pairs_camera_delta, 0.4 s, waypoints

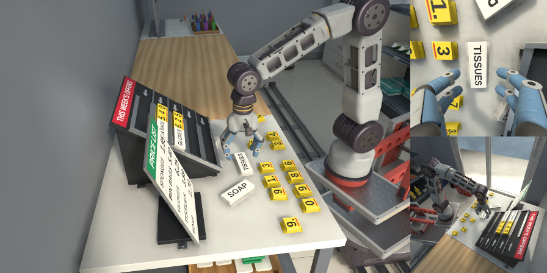R 117 48 988, 4 84 54, -99 12 -11, 65, tips 19 -40 147, 18 41 147, -18 40 146, -18 -40 146. Base. Camera 629, -4 -84 -55

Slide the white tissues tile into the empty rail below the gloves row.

position x=+0 y=+9 z=+6 rotation rx=-0.1 ry=+0.1 rz=+0.0 grip=-5 thumb thumb_x=+0 thumb_y=+3 thumb_z=+0 index index_x=+0 index_y=-3 index_z=+0 middle middle_x=+0 middle_y=-3 middle_z=+0 ring ring_x=+0 ring_y=+3 ring_z=+0 | base forward=+0 left=+0 turn_left=+0.0
